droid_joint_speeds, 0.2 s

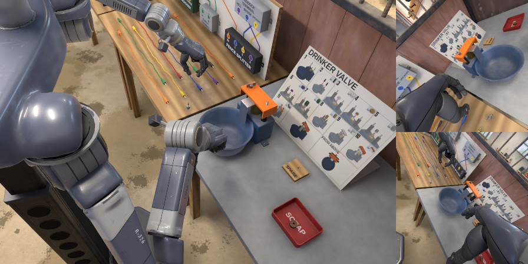R joints 59 50 -95 128 42 -75 20, 361 -69 233, 0 0 -100, 72 70 0, 96, tips 16 -12 123, 24 105 124, 6 106 126, -10 40 66, -21 40 59. L joints 86 86 -115 111 66 -32 17, 425 313 194, 0 0 -100, -95 31 0, 18, tips 16 -31 123, 23 -64 125, 6 -64 124, -10 -40 65, -22 -39 59. Torso joints 720. Base. Camera 215 -581 978, 15 61 -78, 97 -25 -1

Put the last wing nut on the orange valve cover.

[0.00, 0.00, 0.00, 0.00, 0.00, 0.00, 0.00, 0.00, 0.000, 0.000, 0.000, 0.000, 0.000, 0.000, 0.000, 0.000, 0.000, 0.000, 0.000, 0.000, 0.000, 0.000, 0.000, 0.27, -0.47, -0.44, -0.20, -0.52, 0.28, -0.14, 0.73, 0.000, 0.000, 0.000, 0.000, 0.000, 0.000, 0.000, 0.000, 0.000, 0.000, 0.000, 0.000, 0.000, 0.000, 0.000, 0.000, 0.000, 0.000, 0.00]
